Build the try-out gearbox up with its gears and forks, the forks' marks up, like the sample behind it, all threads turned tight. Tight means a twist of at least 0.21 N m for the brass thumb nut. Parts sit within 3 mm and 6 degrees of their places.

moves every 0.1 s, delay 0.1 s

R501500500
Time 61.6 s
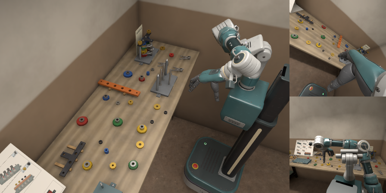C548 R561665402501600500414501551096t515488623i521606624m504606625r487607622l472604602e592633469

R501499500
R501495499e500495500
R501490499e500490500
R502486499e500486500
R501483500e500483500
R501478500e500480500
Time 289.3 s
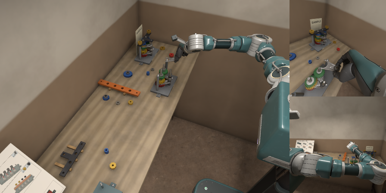C548 R541688488467594503510500599007t515531624i516562625m506545563r490543556l478542551e638650468

R486498477500490505500
R492499485500494503500
R497501492
R499503496
R500503498
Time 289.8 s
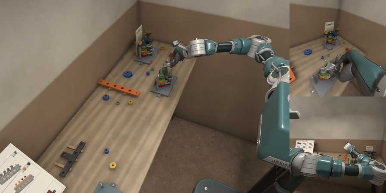C548 R536689479461592499497500600007t515531624i516562625m506545563r490543556l478542551e637652468

R500502499
R501502499
R501502499
hold
hold
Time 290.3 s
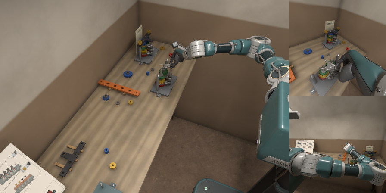C548 R536690479461592499497500600007t515531624i516562625m506545563r490543556l478542551e637652467

R500500498
hold
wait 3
R501501498500501501500
R501502498500502501500t503514496
R501502498501503501500
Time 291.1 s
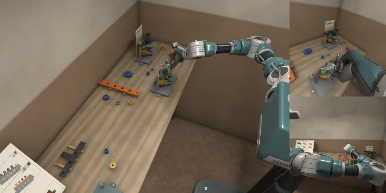C548 R535691479460592499498500600007t515531624i516562625m506545563r490543556l478542551e637653467

R500502497501503501500
R500502497501503501500
R501502498
R501503499
R501503499
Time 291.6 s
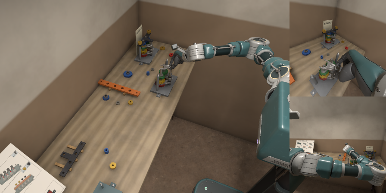C548 R535692479459591502502499600007t516531624i516562625m506545563r490543556l478542551e636654467

R500502499
R500501498
R501501498
R501502498
R501503499
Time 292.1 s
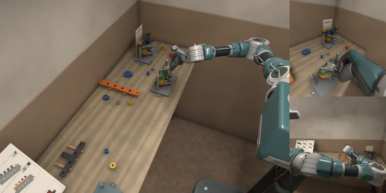C548 R535694479459591502502499600007t516531624i516562625m506545563r490543556l478542551e637654467

R500503499
R501502498
hold
hold
hold
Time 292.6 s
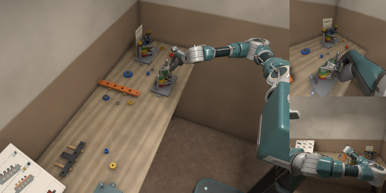C548 R536695479459591502503499600007t516532624i516562625m506545563r490543556l478542551e637655467

R500505498
R500512497
R500519497
R500521497499500501500
R500518497t501513496
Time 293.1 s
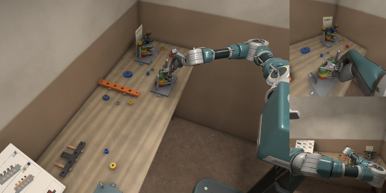C548 R535700479459591502503499600007t516532624i516563625m506545563r490543556l478542551e637656466

R500512497
R500506497500496500500e504495501
R500503497500492500500
R500500497500498500500
R500500497500506500500
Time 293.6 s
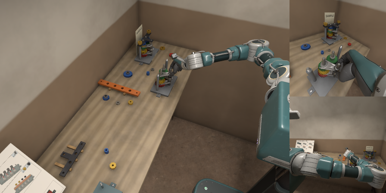C548 R535706479458591499497500600007t515532624i516563625m506545563r490543556l478542551e638656466

R500501497500511500500
R500500497500510500500
R500500497500503500500
R500500498500494500500
R501500498500489501500
